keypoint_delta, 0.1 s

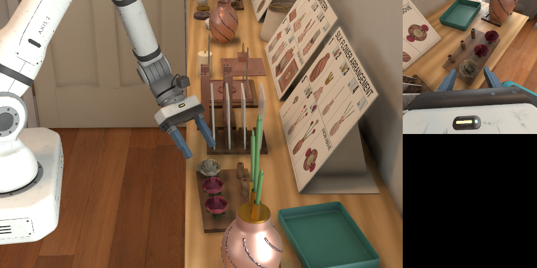R -6 763 1253, 49 68 -53, -74 0 -68, 65. Base. Camera 1613, 0 50 87, 100 0 0

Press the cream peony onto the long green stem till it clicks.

R499514509499501501499501502 B500500500
